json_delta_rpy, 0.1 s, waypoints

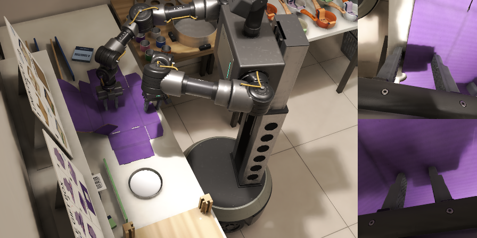R 601 -65 16, -3 13 -99, -98 -21 0, 37. L 418 -37 19, 19 4 -98, 96 21 20, 48. Base. Camera 580 1294 1675, -13 -60 -79, -99 14 6

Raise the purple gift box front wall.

{"right": {"position": {"x": 0.0, "y": -0.1, "z": -17.2}, "rotation": {"roll": 0.1, "pitch": 0.0, "yaw": 0.9}, "grip": 0.34}, "left": {"position": {"x": 10.3, "y": 2.1, "z": -0.1}, "rotation": {"roll": -0.3, "pitch": 1.2, "yaw": 0.1}, "grip": 0.43}}
